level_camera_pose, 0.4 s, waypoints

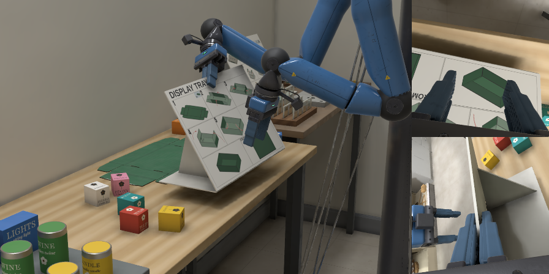R 9 352 1796, -5 62 -79, -70 54 47, 7. L 134 475 1649, -22 97 12, -49 0 -87, 62. Base. Camera 653, 0 27 96, 100 0 0
R502588699495562421430554547007 L533619662478597512451500413062 B500500500

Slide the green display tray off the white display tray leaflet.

R490587714493561421432554549000 L533619663
